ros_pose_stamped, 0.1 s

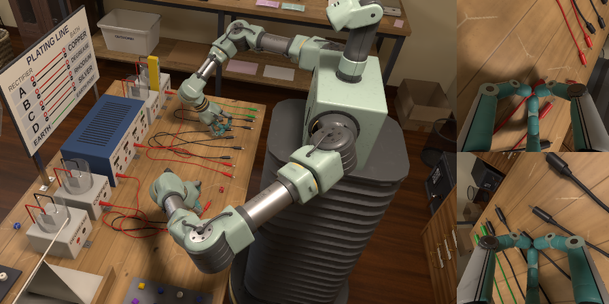R 389 -238 847, -55 -20 -81, 76 27 -59, 7, tips 0 -12 133, 9 5 133, -11 6 133. L 409 142 847, -18 -56 -81, -25 -77 59, 8, tips 0 12 132, 11 -5 133, -11 -5 133. Base. Camera 194 903 1829, 11 -71 -69, -98 -20 6
right_pose: {position: {x: 0.3886, y: -0.2377, z: 0.8474}, orientation: {x: -0.549, y: -0.777, z: 0.252, w: 0.177}}
right_gripper: {position: 0.0074}
right_thumb: {thumb_x: 0.0000, thumb_y: -0.0121, thumb_z: 0.1331}
right_index: {index_x: 0.0086, index_y: 0.0052, index_z: 0.1331}
right_middle: {middle_x: -0.0113, middle_y: 0.0060, middle_z: 0.1332}
left_pose: {position: {x: 0.4095, y: 0.1423, z: 0.8469}, orientation: {x: 0.940, y: -0.148, z: -0.048, w: 0.305}}
left_gripper: {position: 0.0078}
left_thumb: {thumb_x: 0.0000, thumb_y: 0.0118, thumb_z: 0.1324}
left_index: {index_x: 0.0107, index_y: -0.0053, index_z: 0.1328}
left_middle: {middle_x: -0.0107, middle_y: -0.0054, middle_z: 0.1326}
base: {forward: 0.0000, left: 0.0000, turn_left: 0.000}

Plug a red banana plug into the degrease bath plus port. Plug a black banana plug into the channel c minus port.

right_pose: {position: {x: 0.3877, y: -0.2383, z: 0.8430}, orientation: {x: -0.548, y: -0.776, z: 0.254, w: 0.178}}
right_gripper: {position: 0.0000}
right_thumb: {thumb_x: 0.0000, thumb_y: -0.0121, thumb_z: 0.1324}
right_index: {index_x: 0.0046, index_y: 0.0030, index_z: 0.1328}
right_middle: {middle_x: -0.0098, middle_y: 0.0059, middle_z: 0.1326}
left_pose: {position: {x: 0.4089, y: 0.1423, z: 0.8425}, orientation: {x: 0.940, y: -0.147, z: -0.049, w: 0.305}}
left_gripper: {position: 0.0000}
left_thumb: {thumb_x: 0.0000, thumb_y: 0.0115, thumb_z: 0.1313}
left_index: {index_x: 0.0082, index_y: -0.0047, index_z: 0.1313}
left_middle: {middle_x: -0.0082, middle_y: -0.0048, middle_z: 0.1311}
base: {forward: 0.0001, left: 0.0000, turn_left: 0.000}
